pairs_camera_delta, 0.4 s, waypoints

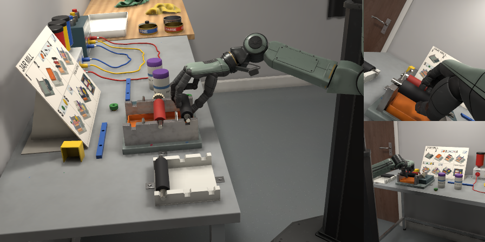R 13 -48 1320, -42 88 23, -89 -35 -27, 27, tips 20 33 148, 30 79 150, 7 79 150, -14 51 68. Base. Camera 646, -5 -89 -45

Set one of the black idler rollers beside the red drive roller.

position x=+2 y=+9 z=+4 grip=-15 thumb thumb_x=+5 thumb_y=+41 thumb_z=-17 index index_x=-2 index_y=-21 index_z=-7 middle middle_x=+0 middle_y=-19 middle_z=-8 ring ring_x=+0 ring_y=-1 ring_z=+0
